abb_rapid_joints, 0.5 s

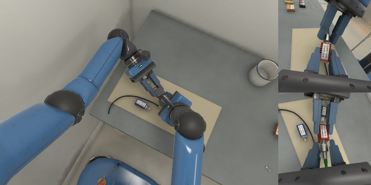R joints -24 3 104 12 -74 121, 508 22 117, 41 40 -82, 91 -20 36, 26. L joints 5 31 44 58 -105 65, 527 69 101, -31 -85 -42, -94 34 0, 24. Torso joints 762. Base. Camera 268 3 871, 27 14 -95, 48 -88 0
T_ROB_R: MoveAbsJ [-23.8,2.7,104.3,12.0,-74.2,120.8], vmax, fine, tool0;
T_ROB_R: g_MoveTo 26.1;
T_ROB_L: MoveAbsJ [4.7,31.5,43.6,58.3,-105.0,65.1], vmax, fine, tool0;
T_ROB_L: g_MoveTo 24.2;
Set_torso [762.3];
Set_base [0.0,0.0,0.0];

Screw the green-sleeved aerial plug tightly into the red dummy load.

T_ROB_R: MoveAbsJ [-31.4,-11.2,101.9,-9.7,-26.6,99.5], vmax, fine, tool0;
T_ROB_L: MoveAbsJ [4.7,31.6,43.3,58.4,-104.9,65.0], vmax, fine, tool0;
T_ROB_L: g_MoveTo 0.0;
Set_base [0.1,-0.2,0.0];
